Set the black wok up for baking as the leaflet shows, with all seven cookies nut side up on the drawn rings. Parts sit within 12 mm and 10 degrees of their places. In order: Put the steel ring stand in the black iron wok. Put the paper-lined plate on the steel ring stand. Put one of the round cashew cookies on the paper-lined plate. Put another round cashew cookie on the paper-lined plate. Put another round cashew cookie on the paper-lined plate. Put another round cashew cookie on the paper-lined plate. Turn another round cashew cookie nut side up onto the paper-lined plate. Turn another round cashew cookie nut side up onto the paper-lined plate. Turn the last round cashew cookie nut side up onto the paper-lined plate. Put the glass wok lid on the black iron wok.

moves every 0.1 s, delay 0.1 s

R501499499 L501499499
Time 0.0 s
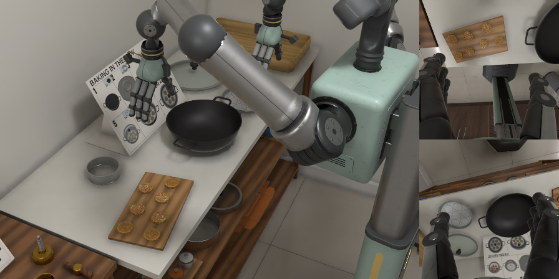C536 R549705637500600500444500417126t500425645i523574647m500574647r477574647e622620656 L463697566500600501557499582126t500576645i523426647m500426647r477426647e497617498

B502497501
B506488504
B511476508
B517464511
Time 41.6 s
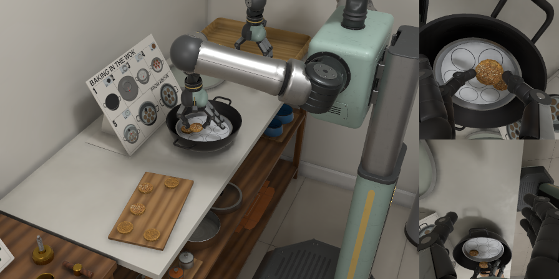C536 R542735704500600500590500456104t500438645i523560646m500560646r477560646e608644733 L490759629505600500400505504041t500530645i523407637m500472647r477410639e488657561

L500500498
L500500497
hold
hold
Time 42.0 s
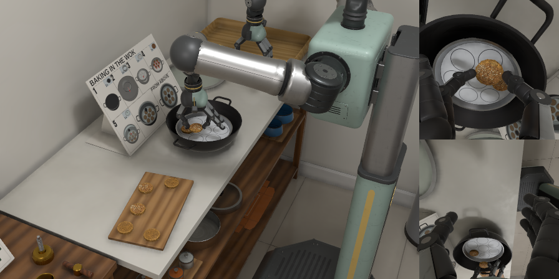C536 R542735704500600500590500456104t500438645i523560646m500560646r477560646e608644733 L490760628505600500400505504041t500530645i523407637m500472647r477410639e488657560

hold
L501508499
L501516499500499500500
L500519499
L500516500500500500500
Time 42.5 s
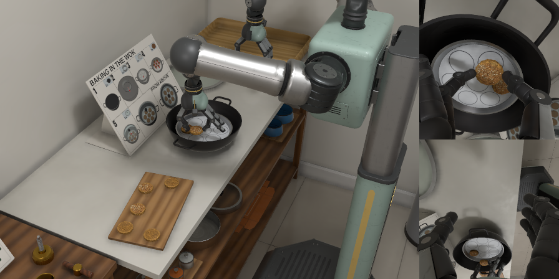C536 R542735704500600500590500456104t500438645i523560646m500560646r477560646e608644733 L490763628505600500400505503041t500530645i523407637m500472647r477410639e487660561

L501514499
L501511499
hold
L500501499
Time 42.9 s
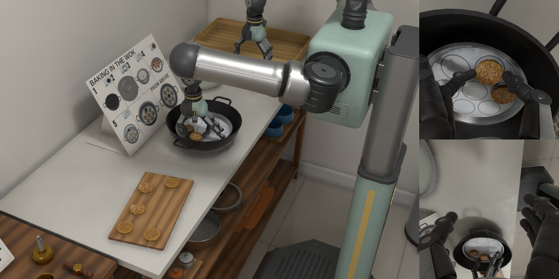C536 R542735704500600500590500456104t500438645i523560646m500560646r477560646e608644733 L490770628505600499400505503041t500530645i523407637m500472647r477410639e487664563

hold
hold
Lt500497500m500505499r500497498
Lt500499500m500502500r500499499
Lt500501500m500499500r500499500
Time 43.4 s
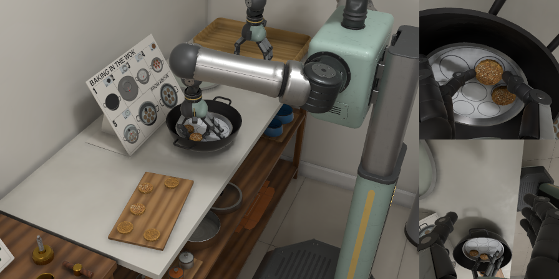C536 R542735704500600500590500456104t500438645i523560646m500560646r477560646e608644733 L490770628505600500400505503041t500530645i523407637m500471647r477410639e487664563

Lr500501501
Lt500502500m500499500
Lt500502500
Lt500504500m500497500
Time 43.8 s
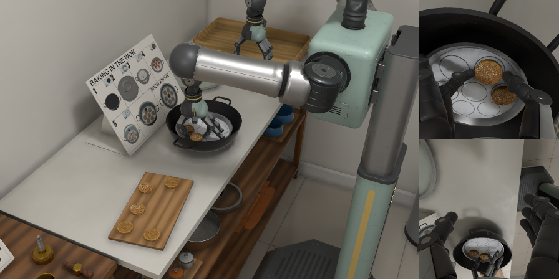C536 R542735704500600500590500456104t500438645i523560646m500560646r477560646e608644733 L490770628505600500400505503044t500530645i523407637m500469647r477410639e487664563

Lt500506500
Lt500506500
Lt500506500
L501498499
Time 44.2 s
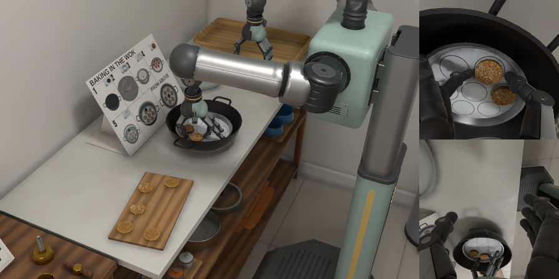C536 R542735704500600500590500456104t500438645i523560646m500560646r477560646e608644733 L490770628505600500400505503050t500535645i523407637m500467647r477410640e487664563

L501488499
L500476498t500500501i500497498r500496497
L499463496500499500500t500498500i500494495r500492494
L497456491500498500500i500495496e504473487
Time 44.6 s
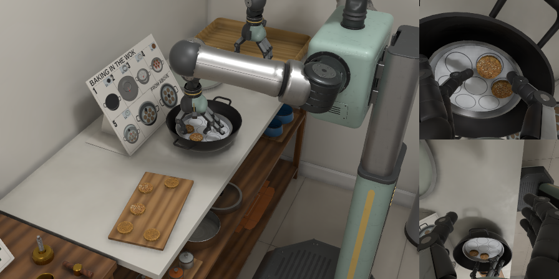C536 R542735704500600500590500456104t500438645i523560646m500560646r477560646e608644733 L490763628505600500400505503053t500538645i523406636m500467647r477409638e487661561

L489467476500495501500r500492494
L481482461500492501500i500496497r500494495
L477493453500490500500i500496496
L476498452499490501500i500496496r500496497
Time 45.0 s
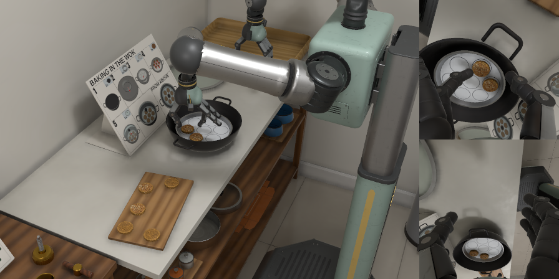C536 R542735704500600500590500456104t500438645i523560646m500560646r477560646e608644733 L484751617504600500400504494052t500536645i523401633m500467647r477400632e488653549

L477499452499490501500e504500462
L477499452500490501500i500497498e507499461
L478499453500490502500r500498498e508502463
L477500452499490502500
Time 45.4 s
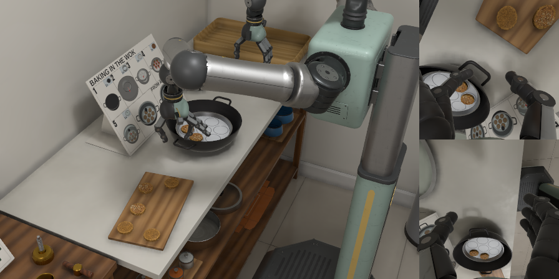C536 R542735704500600500590500456104t500438645i523560646m500560646r477560646e608644733 L473751596503600501402503479052t500536645i523397629m500467647r477399631e490653531

L477501453499490501500
L477504453499491501500
L477508454499493501500
L478513454500494501500
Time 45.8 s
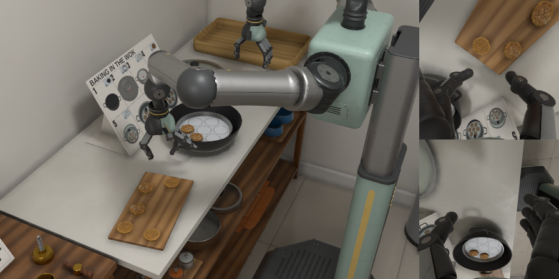C536 R542735703500600500590500456104t500438645i523560646m500560646r477560646e608644733 L462752576501600500406501465052t500536645i523397629m500467647r477399631e494656515

L479518456500495501500e507510482
L480523458e505510487
L481525461e503512491
L482527464e502516492
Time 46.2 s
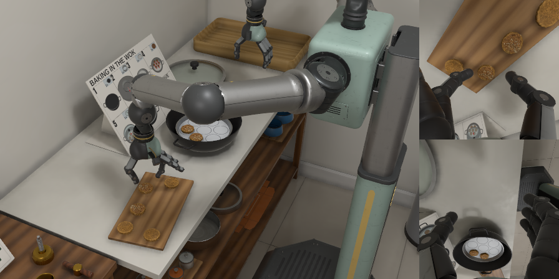C536 R542735703500600500590500456104t500438645i523560646m500560646r477560646e608644733 L453761557501600500408501460052t500536645i523397629m500467647r477399631e498661506

L486522471e501517494
L491516478e500514497
L496507489
L499501497
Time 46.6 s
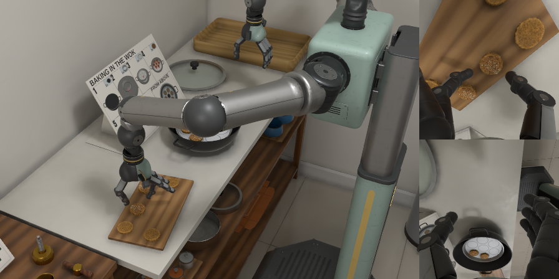C536 R542735703500600500590500456104t500438645i523560646m500560646r477560646e608644733 L447770545501600500408501460052t500536645i523397629m500467647r477399631e499667502

hold
hold
hold
hold
L502499501
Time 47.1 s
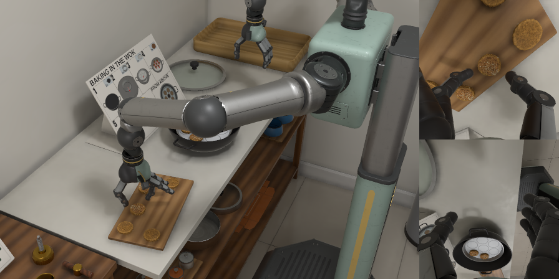C536 R542735703500600500590500456104t500438645i523560646m500560646r477560646e608644733 L446770545500600500408500460052t500536645i523397629m500467647r477399631e499668502

L502498502
hold
hold
hold
L501510500t500502500m500497499
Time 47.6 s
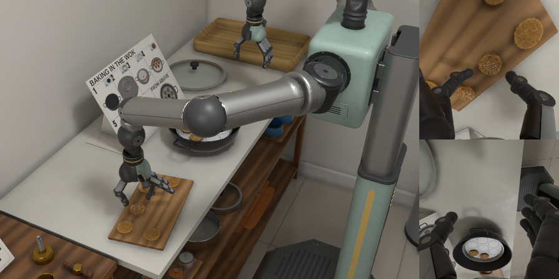C536 R542735703500600500590500456104t500438645i523560646m500560646r477560646e608644733 L447770545500600500408500460052t500536645i523397629m500467647r477399631e499667502

L501520500500499500500
L501521499m500497500e496515505
L500516499500500500500
L501508499t500501500
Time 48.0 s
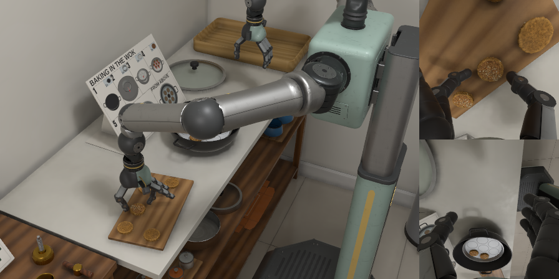C536 R542735703500600500590500456104t500438645i523560646m500560646r477560646e608644733 L446777546500600500409500459055t500537645i523397629m500464646r477399631e498671504

hold
hold
Lt500501500
Lt500499500m500502500r500498498
Lt500495500m500505500
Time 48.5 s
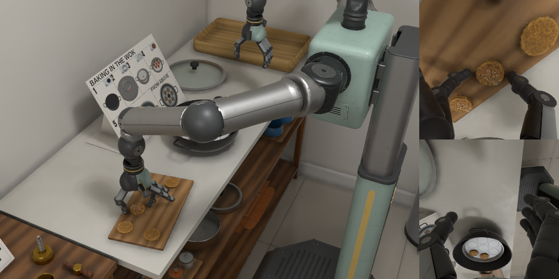C536 R542735703500600500590500456104t500438645i523560646m500560646r477560646e608644733 L446779545501600500408501460056t500538645i523397629m500464646r477399631e497672504

Lt500491500m500509500
Lt500488500m500512500
Lt500497500i500501501m500505500r500498498
Lt500495499i500504504m500507499r500501501
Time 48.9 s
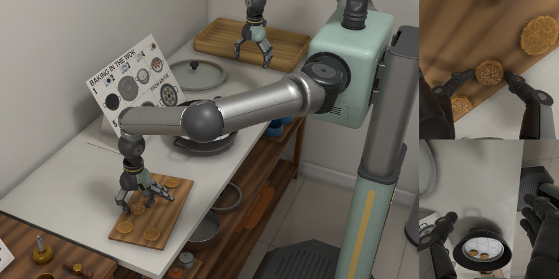C536 R542735703500600500590500456104t500438645i523560646m500560646r477560646e608644733 L446779546500600500408500460043t500531645i523397629m500471647r477400631e497672504

L502500499i500506505r500503503
L502491499500499500500t500495499i500506505m500507499r500504503
L503480502500498500500i500505504r500504503
L510469514500496500500i500506504r500503503
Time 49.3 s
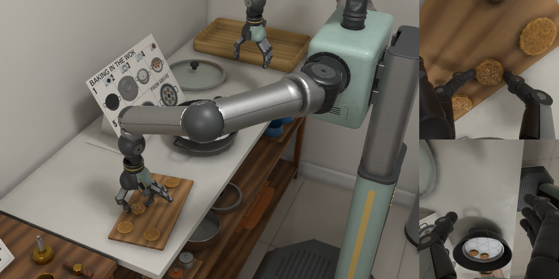C536 R542735703500600500590500456104t500438645i523560646m500560646r477560646e608644733 L446776545500600500409500459042t500531645i523403634m500472646r477404635e498672503

L519465526500493500500r500505503
L524464534500492500500i500504503r500503502
L526465536500492499500i500505503r500501500e496485509
L528469538501491499500e495479513
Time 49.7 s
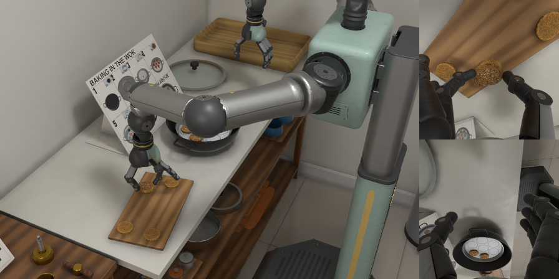C536 R542735703500600500590500456104t500438645i523560646m500560646r477560646e608644733 L454762557500600501413500450041t500531645i523408638m500472646r477411640e499668502

L529474541501491499500e493480518
L531481542500491499500e491482522
L532486544501491499500e490483527
L532493545501491499500e489487529
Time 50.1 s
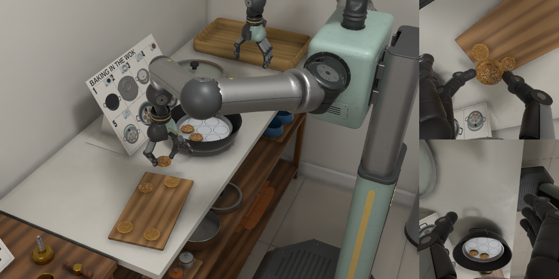C536 R542734703500600500590500456104t500438645i523560646m500560646r477560646e608644733 L467752575501600501421502439041t500531645i523413640m500472646r477411640e496659509

L532497545501491499500
L533499546501491499500
L533499545501492499500
L533499544501492499500
